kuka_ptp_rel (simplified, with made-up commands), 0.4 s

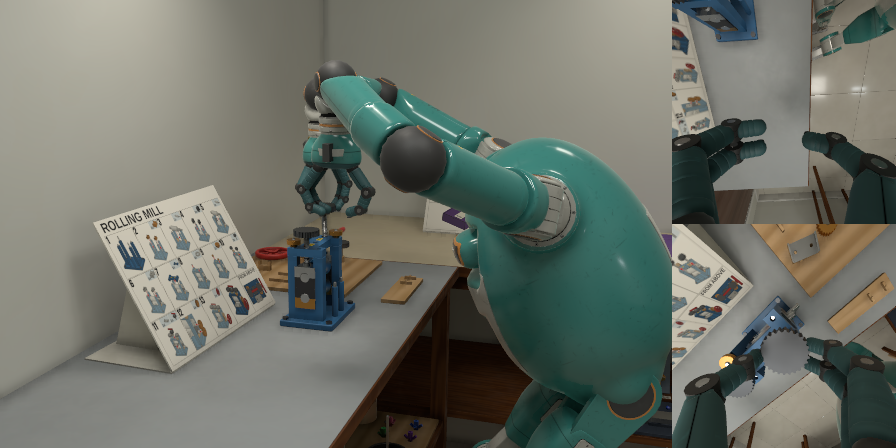R joints 137 58 -83 101 -63 93 38, 459 -86 1038, -1 -2 -100, -83 -56 2, 42, tips 0 -30 145, 12 30 146, -12 28 146. L joints 125 79 -63 114 -62 107 -133, 410 211 1076, 0 1 -100, -93 36 1, 34, tips 0 26 130, 12 -25 130, -12 -25 130. Torso joints 393. Base. Camera 313 1593 1369, 7 -97 -22, -100 -7 -1

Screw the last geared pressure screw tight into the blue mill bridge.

R: PTP_REL {A1 -0.19, A2 0.35, A3 -0.01, A4 -0.25, A5 -0.17, A6 0.17, A7 -0.60}
R: GRIP(26.8)
L: GRIP(34.4)
